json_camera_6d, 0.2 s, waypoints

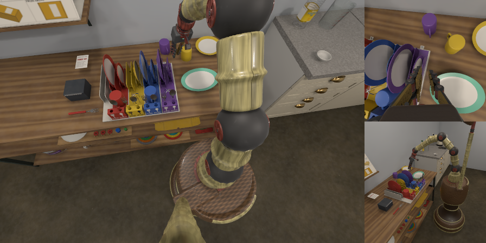R -37 -398 867, -23 15 96, 91 -32 27, 18. Base. Camera 838, 0 -40 -92
{"arm": {"position": [-0.037, -0.398, 0.867], "rotation": [-0.352, -0.934, 0.063, 0.907, -0.324, 0.270], "gripper": 0.018}, "base": [0.000, 0.000, 0.000]}

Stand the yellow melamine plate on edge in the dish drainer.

{"arm": {"position": [0.079, -0.438, 0.957], "rotation": [-0.631, -0.773, 0.064, 0.775, -0.632, 0.006], "gripper": 0.018}, "base": [0.000, 0.000, 0.000]}
